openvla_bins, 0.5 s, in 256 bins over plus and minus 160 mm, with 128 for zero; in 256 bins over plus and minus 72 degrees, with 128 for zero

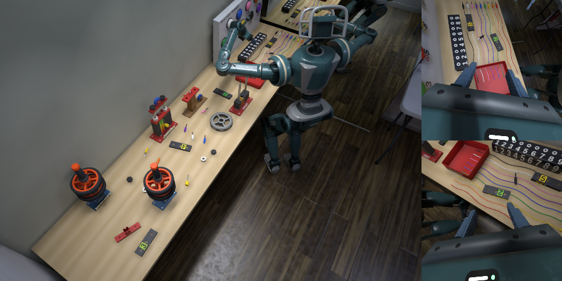R 693 -751 2164, -66 52 54, -17 -80 58, 66. L 278 -695 1992, 58 10 81, 56 67 -49, 66. Base. Camera 1521, -1 -59 -81

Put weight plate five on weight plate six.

128 128 128 128 128 128 153 128 128 128 128 128 128 153 152 84 113
